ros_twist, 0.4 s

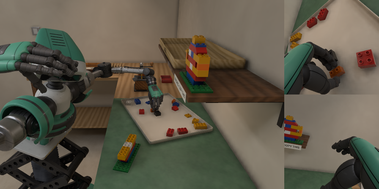R 404 -440 464, 58 42 -70, 80 -12 59, 96, tips 15 -12 123, 21 106 124, 4 106 125, -13 107 122, -28 104 102. L 526 329 31, 0 1 -100, -58 82 1, 21, tips 15 -29 124, 23 -65 126, 6 -65 125, -10 -40 66, -22 -39 59. Base. Camera 683 -865 621, -17 91 -39, 98 19 1

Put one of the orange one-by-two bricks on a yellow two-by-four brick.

right_twist: {linear: {x: 0.000, y: 0.000, z: 0.000}, angular: {x: 0.00, y: 0.00, z: 0.00}}
right_gripper: {position: 0.096}
right_thumb: {thumb_x: 0.000, thumb_y: 0.000, thumb_z: 0.000}
right_index: {index_x: 0.000, index_y: 0.000, index_z: 0.000}
right_middle: {middle_x: 0.000, middle_y: 0.000, middle_z: 0.000}
right_ring: {ring_x: 0.000, ring_y: 0.000, ring_z: 0.000}
right_little: {little_x: 0.000, little_y: 0.000, little_z: 0.000}
left_twist: {linear: {x: -0.001, y: -0.001, z: -0.002}, angular: {x: 0.00, y: 0.00, z: 0.00}}
left_gripper: {position: 0.014}
left_thumb: {thumb_x: 0.001, thumb_y: -0.013, thumb_z: -0.001}
left_index: {index_x: 0.000, index_y: 0.016, index_z: 0.000}
left_middle: {middle_x: 0.001, middle_y: 0.014, middle_z: 0.001}
left_ring: {ring_x: 0.000, ring_y: 0.000, ring_z: 0.000}
left_little: {little_x: 0.000, little_y: 0.000, little_z: 0.000}
cmd_vel: {linear: {x: 0.000, y: 0.000}, angular: {z: 0.000}}
